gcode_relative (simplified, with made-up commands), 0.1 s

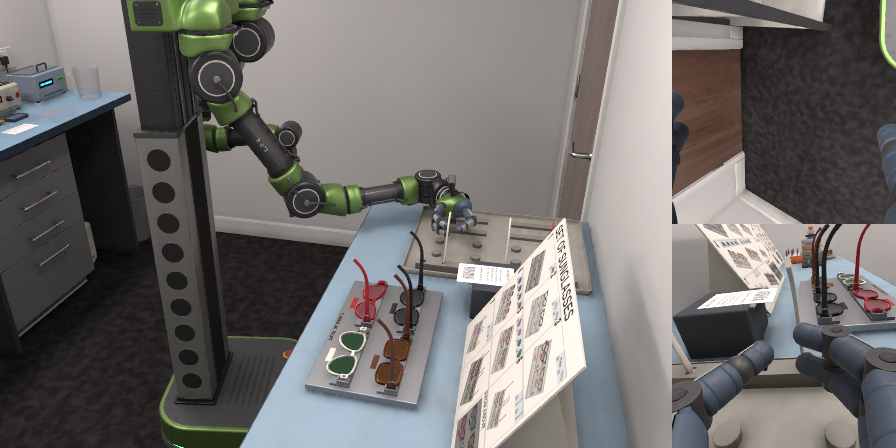R 638 -290 984, -11 -99 -5, -99 11 -3, 13, tips 0 -16 145, 12 15 146, -12 15 146. L 235 193 821, 51 -16 -84, -82 20 -53, 126, tips 0 75 145, 12 -74 147, -12 -74 147. Base. Camera 461 -1624 1652, -7 89 -44, 100 7 -2

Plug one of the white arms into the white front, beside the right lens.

T1 G91 G1 X-0.5 Y-1.4 Z-0.6 A0.2 B0.2 C-0.3 S14.0
